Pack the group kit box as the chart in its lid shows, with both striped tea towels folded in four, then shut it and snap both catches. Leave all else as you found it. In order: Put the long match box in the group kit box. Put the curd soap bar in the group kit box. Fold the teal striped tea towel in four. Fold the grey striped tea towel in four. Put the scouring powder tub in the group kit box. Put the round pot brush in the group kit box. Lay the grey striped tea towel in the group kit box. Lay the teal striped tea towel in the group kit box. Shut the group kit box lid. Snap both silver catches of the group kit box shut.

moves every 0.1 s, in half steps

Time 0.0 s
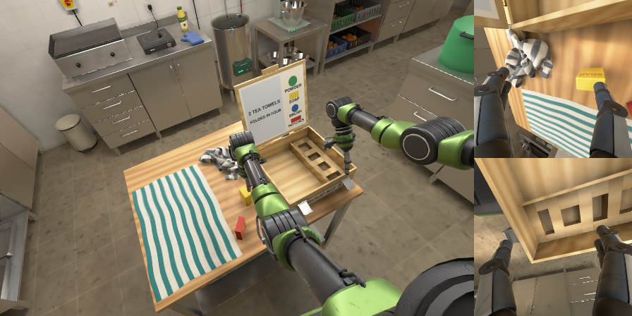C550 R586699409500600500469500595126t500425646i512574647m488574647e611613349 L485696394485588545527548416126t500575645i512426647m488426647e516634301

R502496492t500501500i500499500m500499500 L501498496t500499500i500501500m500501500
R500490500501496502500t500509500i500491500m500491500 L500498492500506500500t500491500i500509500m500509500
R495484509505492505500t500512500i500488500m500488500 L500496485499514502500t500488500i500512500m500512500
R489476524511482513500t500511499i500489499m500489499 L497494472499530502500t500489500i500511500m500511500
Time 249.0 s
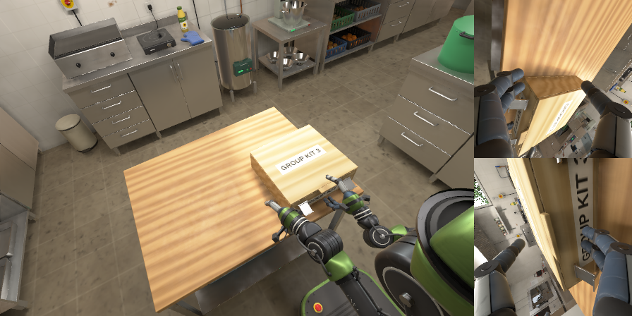C550 R571706375456541580507590458089t500446646i512553647m488552647e681680320 L516694343471579554441440555090t500554646i512447647m488447647e583670228

R504498495
R507494490
R512490480
R519484470 L502500499
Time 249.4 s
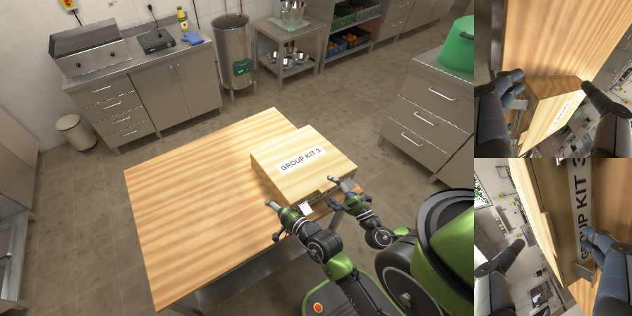C550 R573705372456541580507590458089t500446646i512553647m488552647e682680321 L516694343471579554441440555090t500554646i512447647m488447647e583670228

R527482464 L508502500503500503500
R535482464502500499500 L519506499507502506500
R542488476 L533512501510502509500
R547494488504500499500 L544516500513504512500
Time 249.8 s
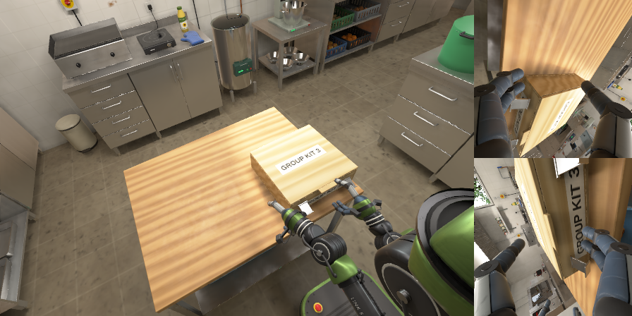C550 R579702367456540580507591458089t500446646i512553647m488552647e687678324 L519695343468576557444436553090t500554646i512447647m488447647e581669224

R548498499 L551518502517504515500
R546504505504500499500 L555520503518506517500
R543506510504498499500 L557518505518506517500
R544508514504498499500 L556516507520506518500
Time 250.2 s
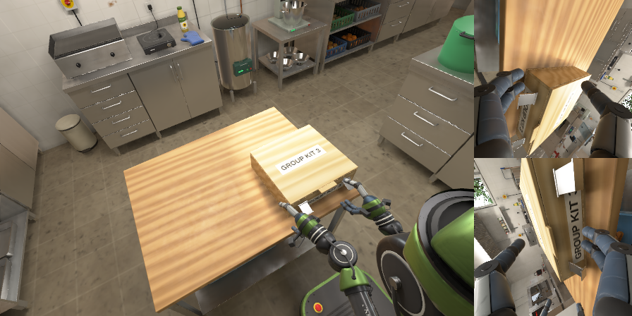C550 R587702368456538581508592461089t500446646i512553647m488552647e695675325 L529699344463567565452427548090t500554646i512447647m488447647e570665215

R549510518504498499500 L562518507523506521500
R559512521507500498500 L575524506526508526500
R566514523507500498500 L585526507529508529500
R568512525507498498500 L589528508530508527500
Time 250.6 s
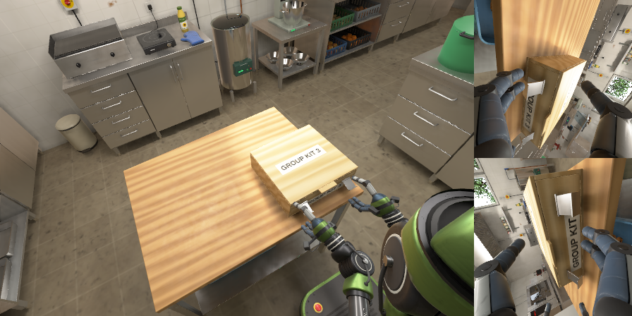C550 R597704372456536582509593464089t500446646i512553647m488552647e703672323 L541703345457550575466414537090t500554646i512447647m488447647e547666217

R562512524506498500500 L581526508528508525500
R549510518504498499500 L565520506522506519500
R534508512 L545514502515504514500
hold
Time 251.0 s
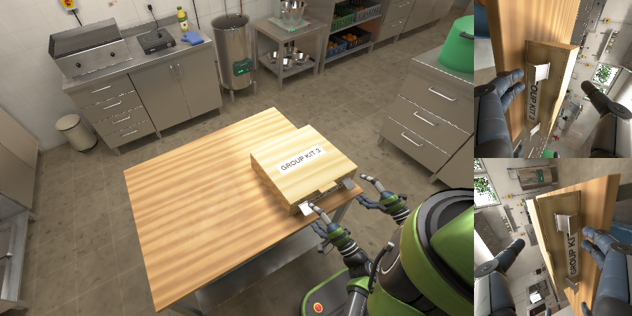C550 R605706375455535582510594466089t500446646i512553647m488552647e709668317 L552706346455535582477406527090t500554646i512447647m488447647e535670230

hold
hold
L500500500
hold
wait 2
